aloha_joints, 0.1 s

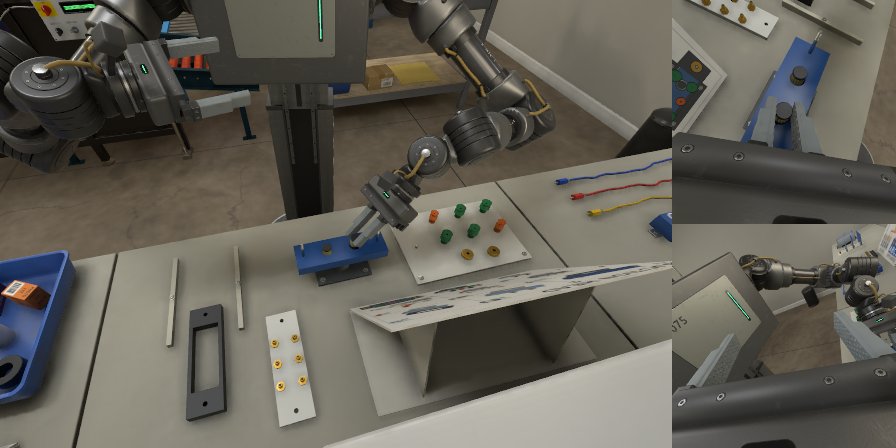R joints 56 31 -29 115 -66 46 -93, 377 -63 1209, -51 86 -7, 83 48 -29, 110. L joints 35 46 -44 124 -59 -22 -108, 464 143 911, 34 -65 -68, -88 -47 0, 18. Torso joints 763. Camera 867 92 1429, -64 2 -76, 2 100 0
[0.615, 0.809, -0.767, 2.165, -1.030, -0.391, -1.877, 0.17, 0.973, 0.539, -0.506, 2.008, -1.148, 0.798, -1.630, 1.00, 0.763]

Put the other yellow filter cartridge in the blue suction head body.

[0.601, 0.806, -0.768, 2.153, -1.016, -0.395, -1.901, 0.00, 0.973, 0.539, -0.506, 2.007, -1.148, 0.798, -1.631, 1.00, 0.763]
